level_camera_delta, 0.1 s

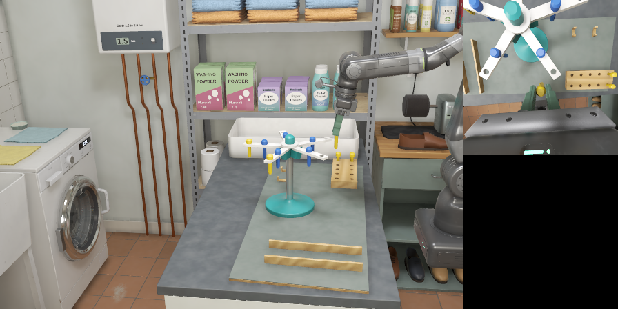R 324 542 1607, -17 98 4, 16 -1 99, 19. Base. Camera 819, -1 36 93, 100 4 0

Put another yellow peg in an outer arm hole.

R472478452499486500481 B500500500
